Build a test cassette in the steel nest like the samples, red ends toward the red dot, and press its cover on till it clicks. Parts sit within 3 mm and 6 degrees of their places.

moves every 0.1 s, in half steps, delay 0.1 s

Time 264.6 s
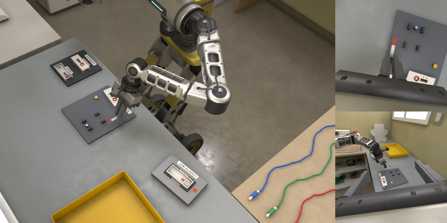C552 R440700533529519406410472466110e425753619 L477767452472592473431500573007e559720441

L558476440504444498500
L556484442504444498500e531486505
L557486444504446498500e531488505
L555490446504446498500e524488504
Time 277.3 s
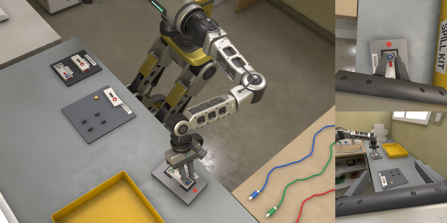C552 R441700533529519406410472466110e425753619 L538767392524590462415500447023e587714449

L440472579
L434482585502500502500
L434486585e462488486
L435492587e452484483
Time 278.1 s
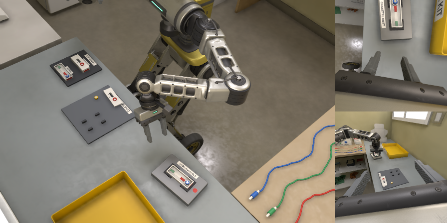C552 R441700533529519406410472466110e425753619 L511760428523590464416500446050e572710443

L432502585504498502500e416490488
L432504585e411484495
L433504587e408470501
L433506587502500502500e403460512
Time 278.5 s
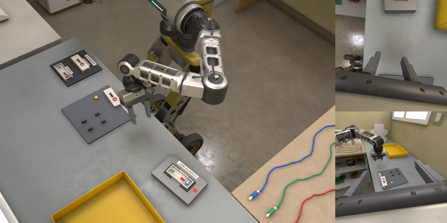C552 R441700533529519406410472466110e425753619 L496761447523591465416500446050e553708440

L432508585e400464520
L434512585e398470529
L434516585504500502500e401484534
L434520585e405498538
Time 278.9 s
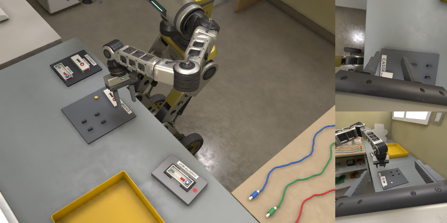C552 R441700533529519406410472466110e425753619 L481763466522591466416500445050e531700445

L438528581502498502500
L450536565
L466542546502500502500
L482536522
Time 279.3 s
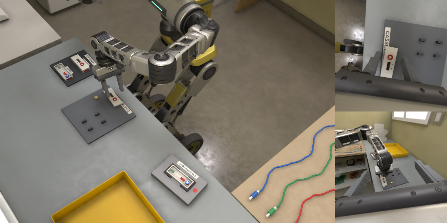C552 R440700533529519406410472466110e425753619 L469769481522592467417500445050e512702453

L494524505
L500514500
hold
hold
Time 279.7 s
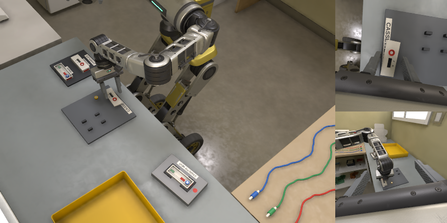C552 R441700533529519406410472466110e425753619 L468774483521592468417500445050e509705455

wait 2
L500500498
L500502498500498500500
L500506498
L500508500
L500514500
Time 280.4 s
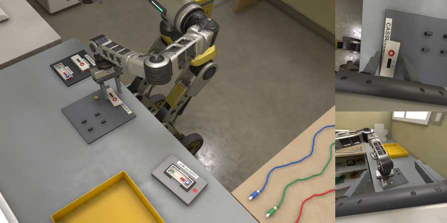C552 R441700533529519406410472466110e425753619 L468775483521592468417500444050e509705455

L500520500
L500514500
hold
hold
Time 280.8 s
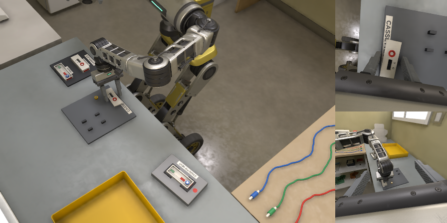C552 R441700533529519406410472466110e425753619 L468778483521592468417500444050e508707455

L500500500500500500460
L500500500500500500460
L500500500500500500464
hold
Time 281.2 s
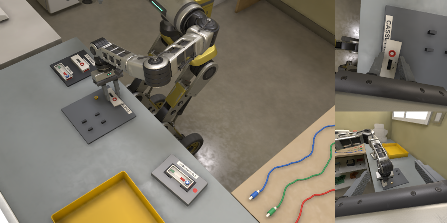C552 R441700533529519406410472466110e425753619 L468778483521592468417500444035e508707455

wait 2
L500486500
L502472498
L511456487500498500500
L521448472
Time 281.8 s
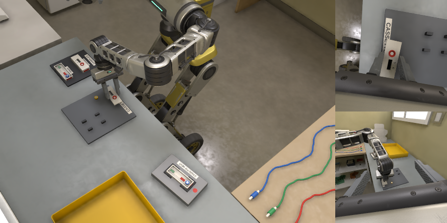C552 R441700533529519406410472466110e425753619 L468774482521592468417500444035e509706455

L537450450500496500500
L551458432500494500500
L559468424500494500500
L562474419500494498500
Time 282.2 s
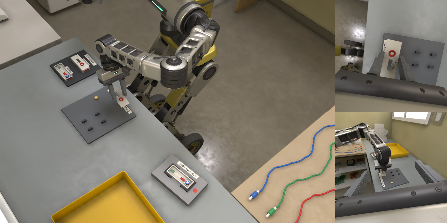C552 R441700533529519406410472466110e425753619 L477764470522593469419499441035e521700448

L562482417498492498500e590492475
L562486417498492500500e592498480
L562488417498492500500e589504487
L562490417500492500500e588510491
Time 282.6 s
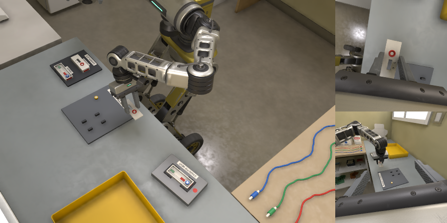C552 R441700533529519406410472466110e425753619 L491760453524592470422499437035e541699442

L562494417500492498500e584514495
L564496417498492498500e577512502
L562498417498494500500
L562500417500494500500
